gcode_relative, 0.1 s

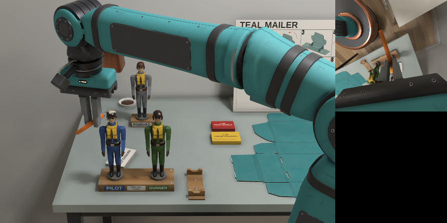R 497 81 233, 3 -5 -100, 82 58 0, 10. Base. Camera -282 534 718, 67 -58 -46, -65 -76 0

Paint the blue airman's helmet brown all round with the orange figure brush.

G91 G1 X-9.2 Y-10.3 Z-0.1 A0.0 B0.0 C9.1 S0.0
